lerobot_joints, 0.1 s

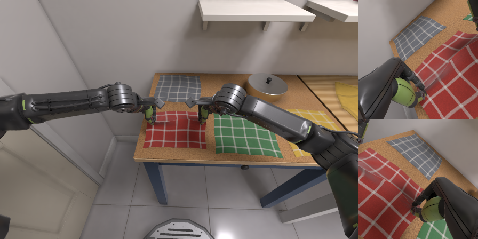R joints 64 34 -67 109 -137 80 -121, 511 -73 856, -2 8 -100, 98 18 0, 0, tips 16 35 125, 19 49 125, 6 45 63, -10 43 56, -22 42 51. L joints 87 46 -97 112 52 -61 69, 510 124 852, -1 -9 -100, -99 17 -1, 1, tips 15 -28 124, 18 -43 123, 6 -45 63, -10 -43 56, -22 -42 51. Torso joints 342. Base. Head 2 48. Camera 102 3 1309, 67 2 -74, 3 -100 0
{"right_j1.pos": 63.9, "right_j2.pos": 34.1, "right_j3.pos": -67.0, "right_j4.pos": 109.1, "right_j5.pos": -137.2, "right_j6.pos": 80.1, "right_j7.pos": -121.1, "right_grip.pos": 0, "right_thumb_x.pos": 15.6, "right_thumb_y.pos": 35.3, "right_thumb_z.pos": 125.1, "right_index_x.pos": 18.7, "right_index_y.pos": 49.2, "right_index_z.pos": 125.2, "right_middle_x.pos": 6.4, "right_middle_y.pos": 44.8, "right_middle_z.pos": 62.7, "right_ring_x.pos": -9.6, "right_ring_y.pos": 42.6, "right_ring_z.pos": 56.0, "right_little_x.pos": -21.7, "right_little_y.pos": 42.1, "right_little_z.pos": 51.0, "left_j1.pos": 87.0, "left_j2.pos": 45.5, "left_j3.pos": -96.7, "left_j4.pos": 111.8, "left_j5.pos": 51.8, "left_j6.pos": -60.6, "left_j7.pos": 69.5, "left_grip.pos": 1, "left_thumb_x.pos": 15.2, "left_thumb_y.pos": -28.4, "left_thumb_z.pos": 124.0, "left_index_x.pos": 18.1, "left_index_y.pos": -42.7, "left_index_z.pos": 122.6, "left_middle_x.pos": 6.3, "left_middle_y.pos": -45.1, "left_middle_z.pos": 62.5, "left_ring_x.pos": -10.4, "left_ring_y.pos": -43.3, "left_ring_z.pos": 56.1, "left_little_x.pos": -21.9, "left_little_y.pos": -41.7, "left_little_z.pos": 50.6, "t1.pos": 341.9, "forward.pos": 0.0, "left.pos": 0.0, "turn_left.pos": 0.0, "pan.pos": 2.0, "tilt.pos": 48.0}

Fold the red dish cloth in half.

{"right_j1.pos": 64.3, "right_j2.pos": 34.1, "right_j3.pos": -66.8, "right_j4.pos": 109.0, "right_j5.pos": -136.8, "right_j6.pos": 80.3, "right_j7.pos": -121.3, "right_grip.pos": 0, "right_thumb_x.pos": 16.2, "right_thumb_y.pos": 48.8, "right_thumb_z.pos": 121.0, "right_index_x.pos": 19.0, "right_index_y.pos": 37.5, "right_index_z.pos": 120.6, "right_middle_x.pos": 6.5, "right_middle_y.pos": 44.8, "right_middle_z.pos": 62.6, "right_ring_x.pos": -9.7, "right_ring_y.pos": 42.8, "right_ring_z.pos": 55.9, "right_little_x.pos": -21.4, "right_little_y.pos": 42.1, "right_little_z.pos": 51.0, "left_j1.pos": 88.0, "left_j2.pos": 45.5, "left_j3.pos": -97.4, "left_j4.pos": 111.7, "left_j5.pos": 52.4, "left_j6.pos": -60.4, "left_j7.pos": 69.5, "left_grip.pos": 0, "left_thumb_x.pos": 16.3, "left_thumb_y.pos": -39.3, "left_thumb_z.pos": 121.6, "left_index_x.pos": 19.2, "left_index_y.pos": -36.7, "left_index_z.pos": 119.7, "left_middle_x.pos": 6.4, "left_middle_y.pos": -44.3, "left_middle_z.pos": 63.2, "left_ring_x.pos": -10.6, "left_ring_y.pos": -43.5, "left_ring_z.pos": 56.0, "left_little_x.pos": -21.6, "left_little_y.pos": -41.7, "left_little_z.pos": 50.5, "t1.pos": 342.8, "forward.pos": 0.0, "left.pos": 0.0, "turn_left.pos": 0.0, "pan.pos": 1.9, "tilt.pos": 47.9}
